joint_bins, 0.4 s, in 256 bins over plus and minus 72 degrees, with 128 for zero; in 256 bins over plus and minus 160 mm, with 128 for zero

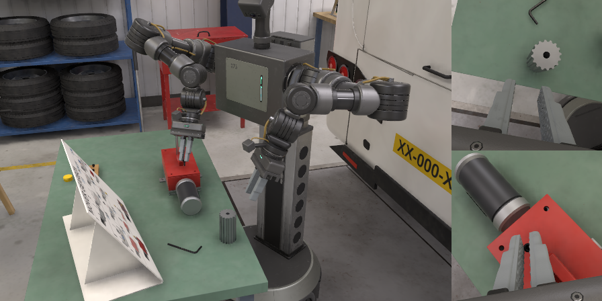R joints 115 0 -111 124 -60 -22 2, 468 26 957, 45 26 -85, 50 -86 0, 8. L joints 119 67 -110 116 -68 5 -70, 523 393 1006, 36 -21 -91, -50 -87 0, 27. Torso joints 690. Base. Camera 1261 1070 1633, -62 -65 -45, -72 69 -1

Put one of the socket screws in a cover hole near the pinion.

128 125 129 127 127 128 130 0 128 128 128 128 128 128 128 62 128 128 128 128
